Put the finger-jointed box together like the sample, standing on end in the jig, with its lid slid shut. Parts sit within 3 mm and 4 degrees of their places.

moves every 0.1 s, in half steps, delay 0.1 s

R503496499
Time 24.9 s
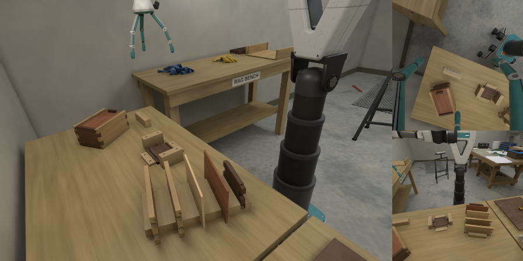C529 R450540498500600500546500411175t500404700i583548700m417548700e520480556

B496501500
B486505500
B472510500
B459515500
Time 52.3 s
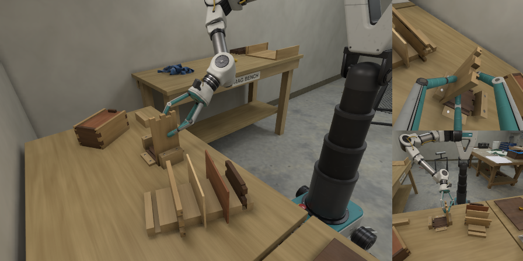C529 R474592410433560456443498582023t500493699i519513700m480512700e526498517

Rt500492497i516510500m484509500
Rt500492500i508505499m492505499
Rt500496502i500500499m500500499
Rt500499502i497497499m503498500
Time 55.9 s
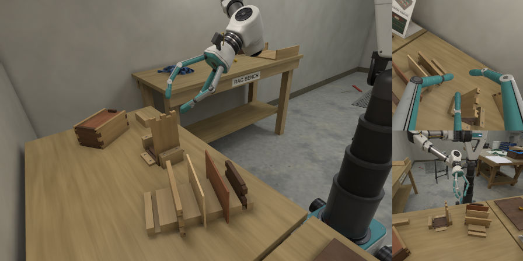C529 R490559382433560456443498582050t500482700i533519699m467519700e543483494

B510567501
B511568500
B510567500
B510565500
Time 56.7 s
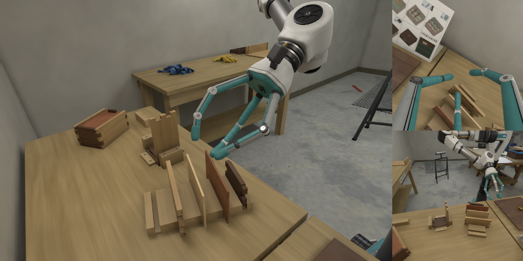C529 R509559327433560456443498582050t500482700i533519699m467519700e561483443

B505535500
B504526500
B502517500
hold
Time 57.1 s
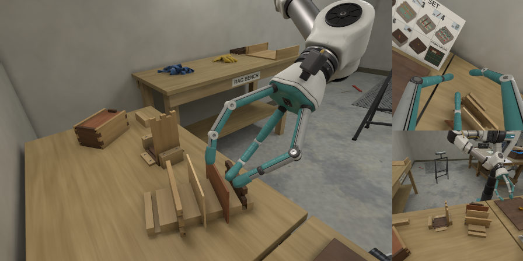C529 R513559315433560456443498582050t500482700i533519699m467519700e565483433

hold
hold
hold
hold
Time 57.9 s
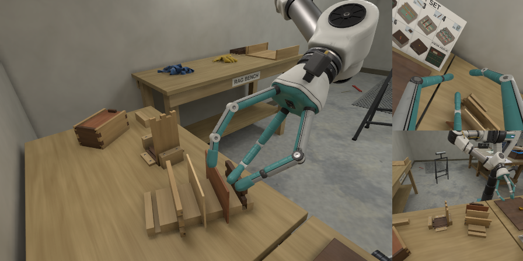C529 R513559315433560456443498582050t500482700i533519699m467519700e565483431

hold
hold
R497502503499516497500
R490508505499530497500
R483512505498542495500
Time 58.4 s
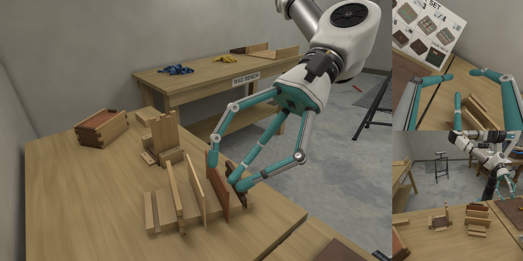C529 R512559316432560458446499584050t500482700i533519699m467519700e564483429

R481514506498546495500
R480514508498548495500
R482514508498550495500
R482514508498550495500
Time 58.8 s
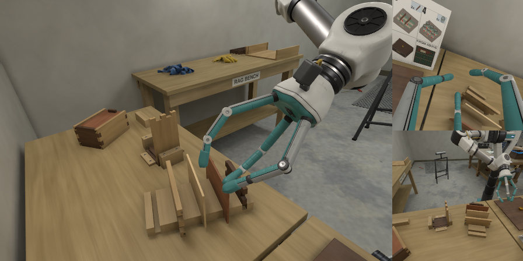C529 R508562318426562475469501595050t500482700i533519699m467519700e558484419

R480514508498550495500
R478514507498548495500
R478514507498548495500
R480514508498548493500
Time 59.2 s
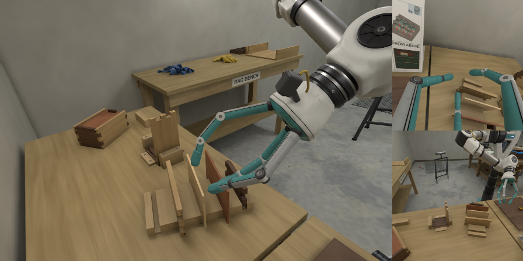C529 R504565321424564495496504600050t500482700i533519699m467519700e554486408

R478512507498548493500
R478512507498548495500
R478514507498548495500
R476514508498548495500e490508439
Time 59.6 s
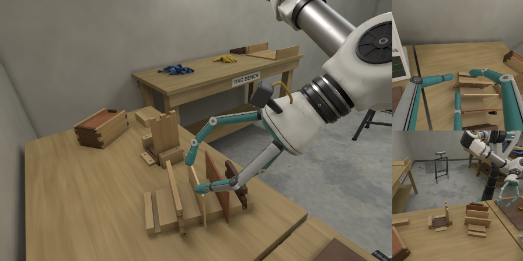C529 R500568324427567514523505597050t500482700i533519699m467519700e552488398

R476514508498550495500e492508440
R476514508498548495500e494512440
R476514508498548495500
R476514508496548494500
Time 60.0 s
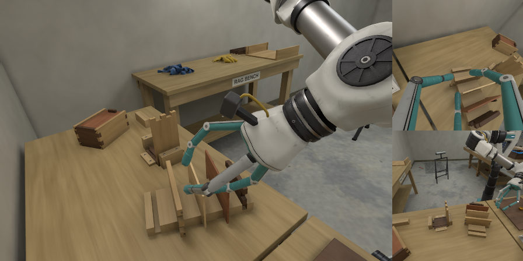C529 R496571327437570534552505585050t500482700i533519699m467519700e551490388

R475514510496548494500
R475514510498548495500
R475516510498548493500
R475516510498548493500
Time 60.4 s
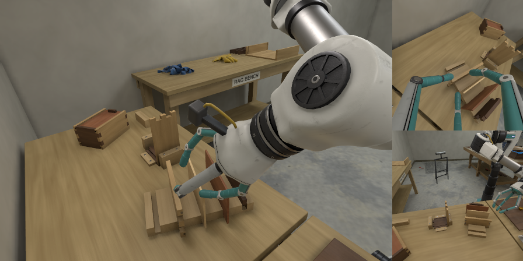C529 R492574329449572547571504570050t500482700i533519699m467519700e551493378

R475514510496548494500
R476516513498548495500
R476516513498548495500
R477518511498548495500
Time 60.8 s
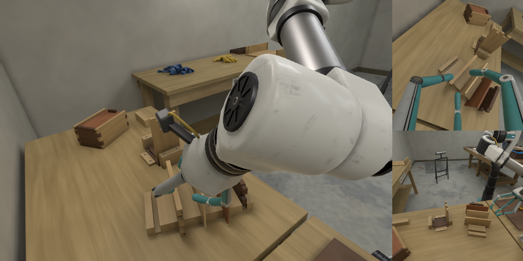C529 R489577332467575558588502548050t500482700i533519699m467519700e552497368

R481520510498544495500
R488514509497532497500
R496506505
hold
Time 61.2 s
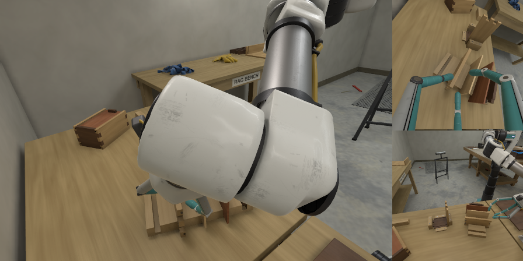C529 R487580334483576562596499527050t500482700i533519699m467519700e554501359

hold
hold
hold
R502520513
R499542525501500503500
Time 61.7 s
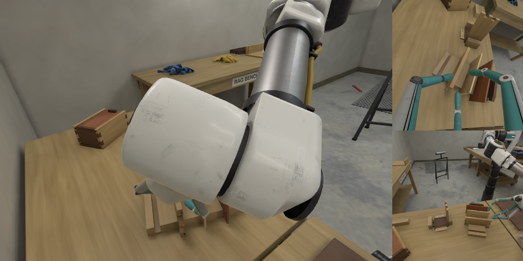C529 R486581334484577562597500525050t500482700i533519699m467519700e555501359

R498568535
R496580535
R495580530
R497572525
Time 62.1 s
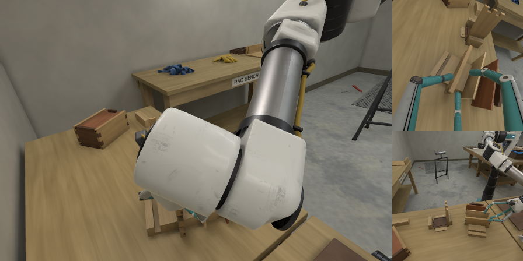C529 R485592339484576563597500525050t500482700i533519699m467519700e556508360

R497554520
R501538515
R501520509
Re503502492
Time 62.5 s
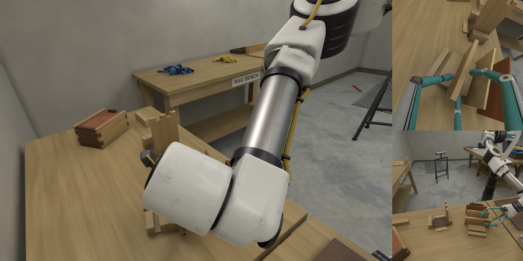C529 R485601343483576563597500525050t500482700i533519699m467519700e557512359

hold
hold
hold
hold
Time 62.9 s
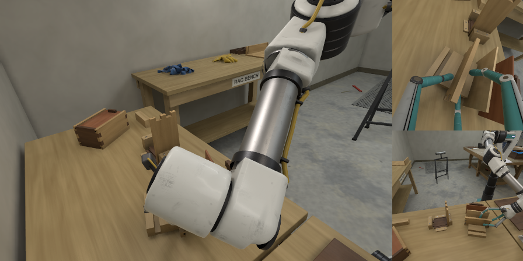C529 R484602343483576563597501525050t500482700i533519699m467519700e557512359

Rt500514499i486492500m514492500
hold
hold
Rt500507499i494496500m506496500
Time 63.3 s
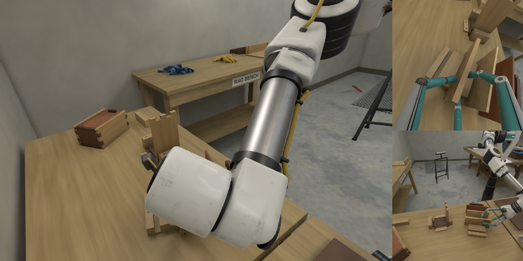C529 R484602343483576563597501525026t500492700i521514700m479514700e557512359

Rt500510497i494493499m506493498
Rt500513495i493491499m507491497
Rt500516493i494489498m507489496
Rt500518491i494488497m507487495
Rt500520490i495486496m506485495
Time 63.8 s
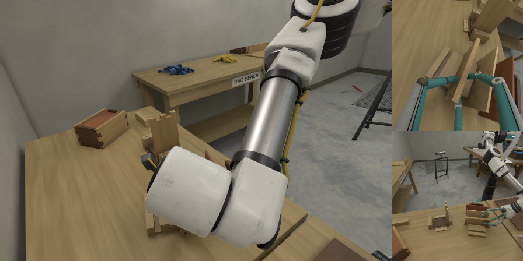C529 R484602343483576563597500525022t500493699i518513700m481513699e557512359

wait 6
R504494499
hold
hold
hold
R504478499
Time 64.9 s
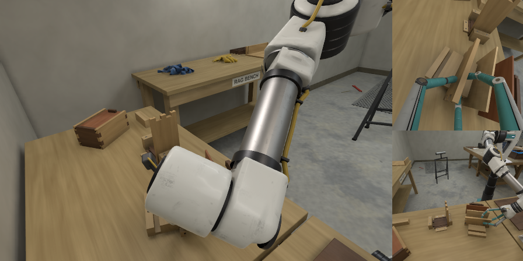C529 R485602343483576563597500525021t500493698i518513700m481513699e557511359

R504458499498500499500
R501424503490506498500
R499398508482514496500
R496378518472522494500
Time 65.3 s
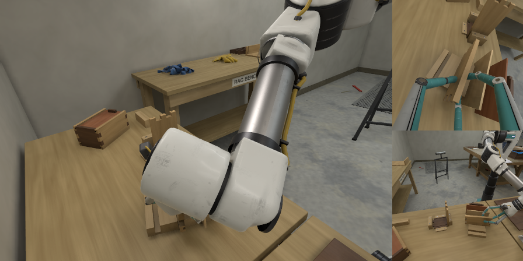C529 R484593343485579560597501523021t500493698i518513700m481512698e554506365

R495368526468526495500
R491364537463528495500e481422593
R489366547463528495500
R487370559463530497500
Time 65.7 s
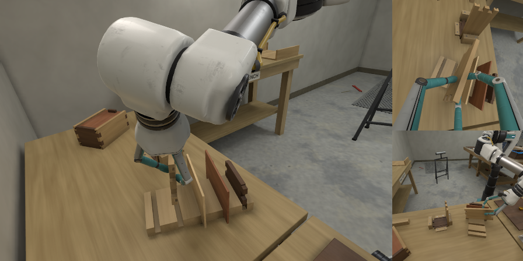C529 R483570348496590542600501506021t500493698i518513700m481512698e551493381

R486374567462530499500
R484380575461530501500
R483386583461530501500
R482392591463528504500e521460601
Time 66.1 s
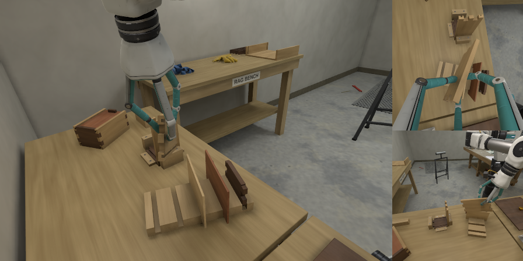C529 R480554358501597524600501491021t500493698i518513700m481512698e552485398

R480400597462528505500e528464599
R478406603463528508500e529472596
R478416609463530508500e533478591
R478424615462530510500e536482589
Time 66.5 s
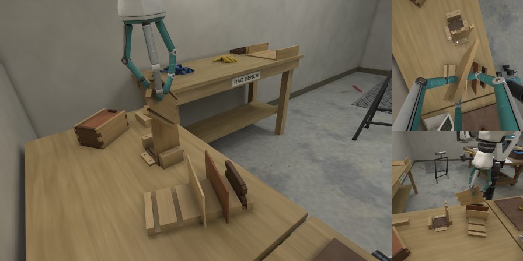C529 R476539373500600503597501475021t500493698i518513700m481512698e557479415

R476434619464530511500
R477444623466530513500
R475458627465528515500
R475472629466528518500
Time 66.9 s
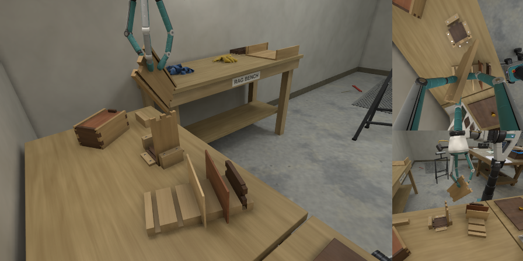C529 R470529394491598481590500457021t500493698i518513700m481512698e564478430

R474488631465530519500
R477508630467530520500
R478528626468530523500
R481554617470530523500
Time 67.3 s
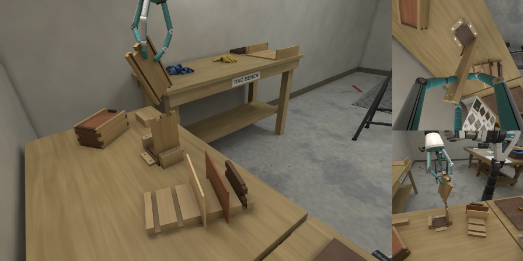C529 R465530412478592467583500444021t500493698i518513700m481512698e573481443

R484574605470528525500
R488594585472528526500
R492606569472530526500
R497618550473530528500
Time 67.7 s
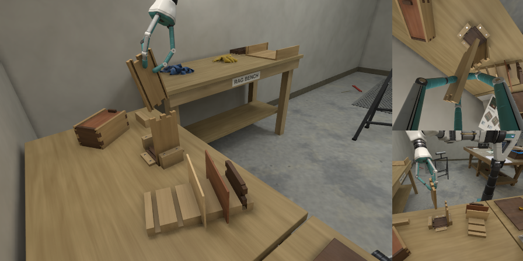C529 R461544426460581457573500432021t500493698i518513700m481512698e584485454

R502622537475530529500
R506616524477528528500
R507600515481524523500
R505566508488518517500
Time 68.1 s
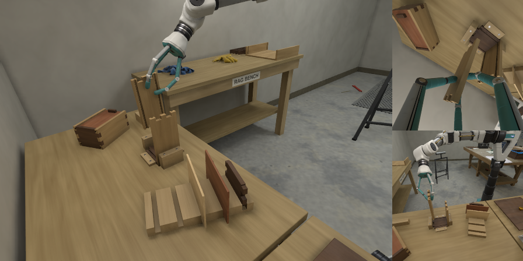C529 R460563431442568455562500421021t500493698i518513700m481512698e592487459

R505534504
R504508501499504504500
hold
hold
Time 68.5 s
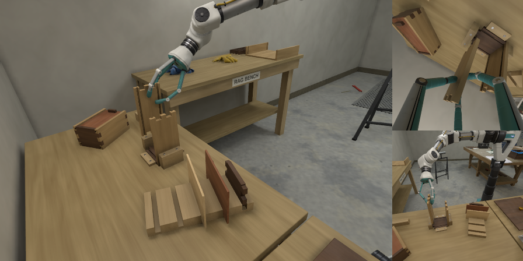C529 R460568432438564455558500419021t500493698i518513700m481512698e592487460

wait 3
R504494495
hold
hold
R506494496
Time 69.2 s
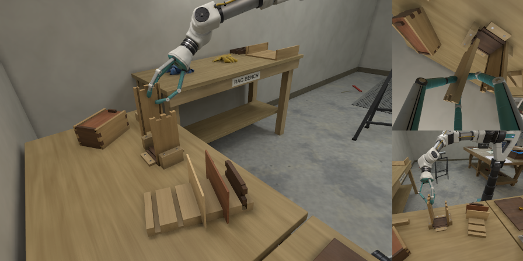C529 R460568432438564455558500419021t500493698i518513700m481512698e592487460

hold
R505494498
hold
R503502497501498498500
R501512496499496496500
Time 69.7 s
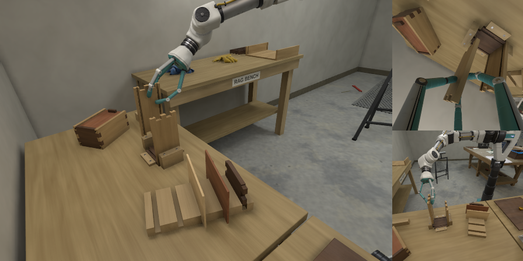C529 R460568431438564455558500419021t500493698i518513700m481512698e592487460

R501528498500494494500
R501542498
R502546501
R501540503e473518475
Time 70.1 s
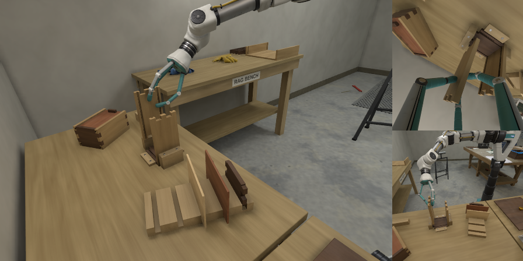C529 R459573431441566454561498420021t500493698i518513700m481512698e588490457

R501532504
R498524506
R499518504
R501510503
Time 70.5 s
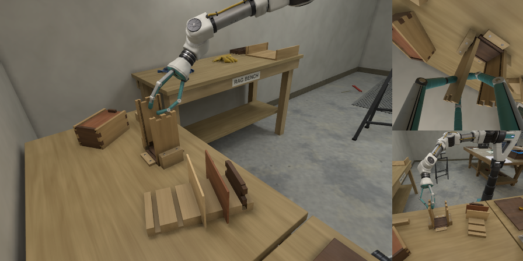C529 R459579432441566453561498421021t500493698i518513700m481512698e586492454

R504502501
hold
hold
hold
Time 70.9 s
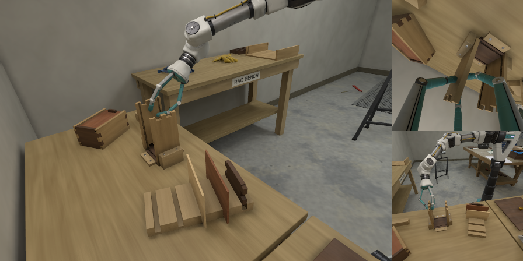C529 R458581433441566454561498421021t500493698i518513700m481512698e585493454

R503498497
R503500497
R503502497
R504502499
R504504499
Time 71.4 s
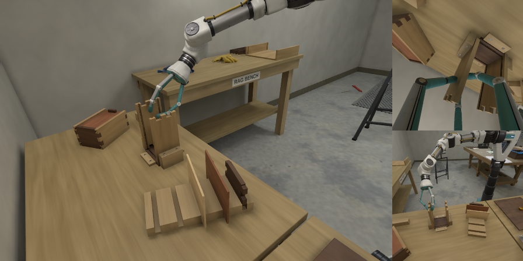C529 R458582433441566454561498421021t500493698i518513700m481512698e585493454

R504506499
R505508498
R505508498
R505510498
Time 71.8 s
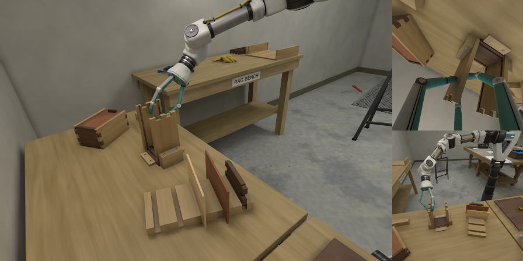C529 R458584433441566454561498421021t500493698i518513700m481512698e584494453

R504508499
hold
R503500497
hold
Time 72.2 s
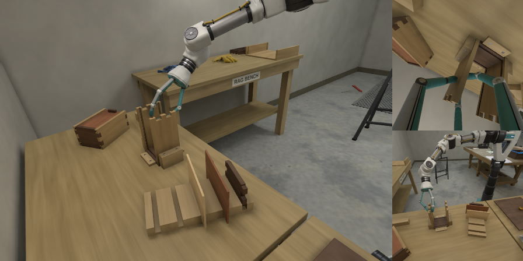C529 R458586433441566454561498421021t500493698i518513700m481512698e583495452

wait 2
Rt500487500i516509500m484509500
Rt500489499m485509500
Rt500490498i516509500m484509500
Rt500494500i510506499m490507499
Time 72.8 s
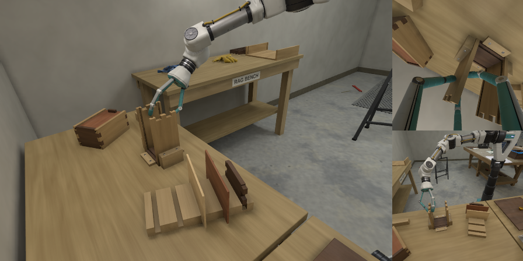C529 R458586433441566454561498421047t500484697i531520700m469519698e583495452

Rt500499502i502500500m498500501
Ri498498500m502498501
Ri496497501
Rm503498500
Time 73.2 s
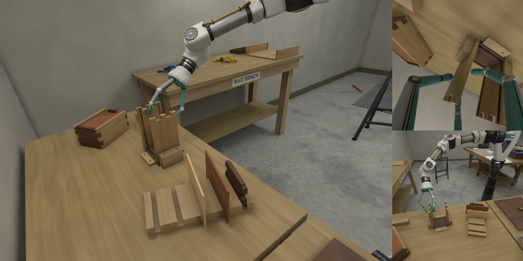C529 R458586433441566454561498421053t500482699i535521699m465521699e583495452

Ri499499500m501499500
hold
Ri500499500
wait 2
R512474502
R521452507
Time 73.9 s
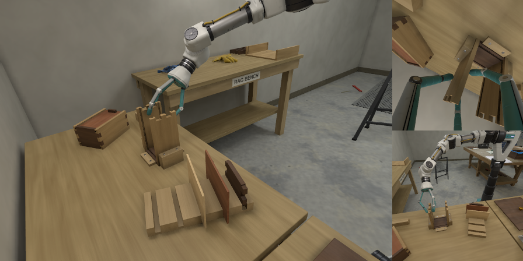C529 R459585433441566454561498421050t500482699i533519700m467520699e584495452

R525432513
R527424514
R525424513
R523424513
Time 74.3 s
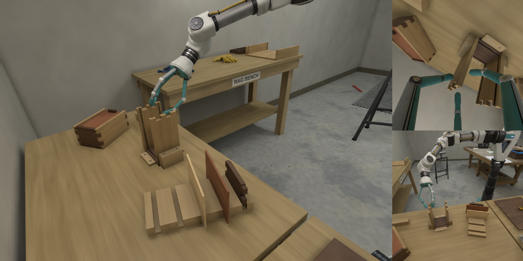C529 R462575436441566454561499420050t500482699i533519700m467520699e590489458

R518414509
R513410505
R508428501
hold
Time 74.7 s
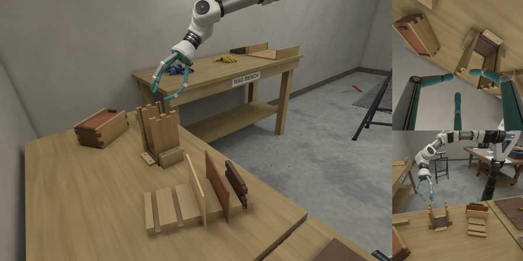C529 R464562437441566454561499420050t500482699i533519700m467520699e595485462

hold
R503492497
hold
hold
B499500495
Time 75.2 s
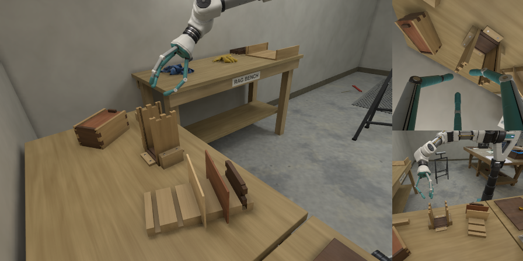C529 R464560437441566454561498421050t500482699i533519700m467520699e596484462

B495500481
B491500463
B488500452
B488499452
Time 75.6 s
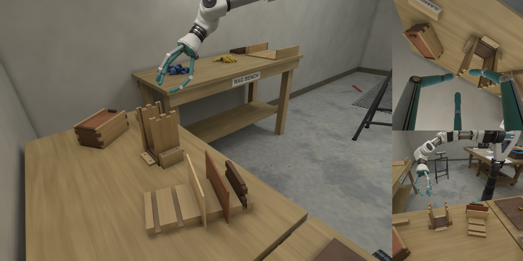C529 R474560454438566458554499416050t500482699i533519700m467520699e611484471

B490499462
B495500480
hold
hold
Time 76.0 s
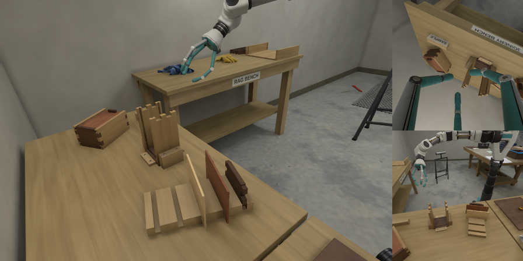C529 R489560474434566464547498412050t500482699i533519700m467520699e623484476

hold
hold
hold
hold
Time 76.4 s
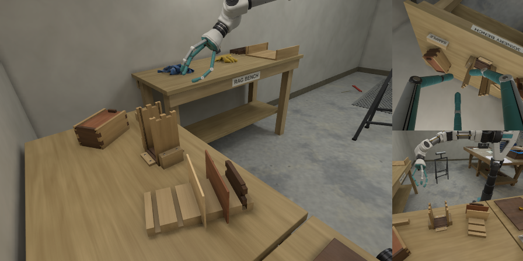C529 R488560473434566464547499412050t500482699i533519700m467520699e623484476

hold
hold
R507498462510492495500t500498501i498499500m501499501
R508500426520486490500i493496500m506496501
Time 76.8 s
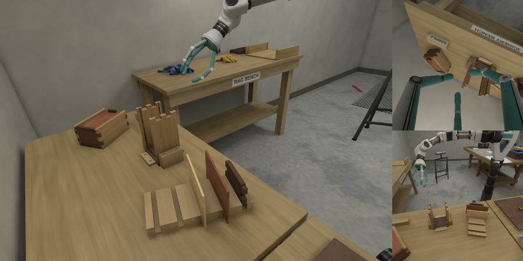C529 R488560473434566464547499412050t500482699i533519700m467520699e623484476

R509502393530478487500t500498500i489494500m510494500
R511502376537476486500i489494500m511494500
R511504370540474485500i495497500m506496500
R510504365540474485500t500511497i489493496m512493496
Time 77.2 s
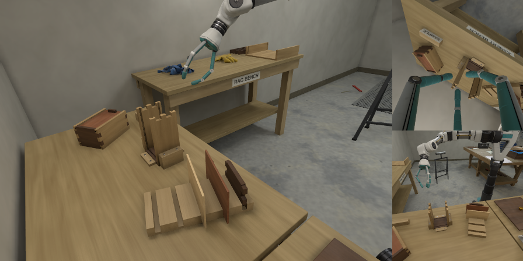C529 R490562457444576469557509419035t500480699i522513700m477513700e621485476

R510504365540472485500t500500501i498499500m502499500
R512506366540472485500t500502500i495497499m505497499
R512508366540472485500t500494502i502501502m499501502
R512508366540474485500t500497500i500500501
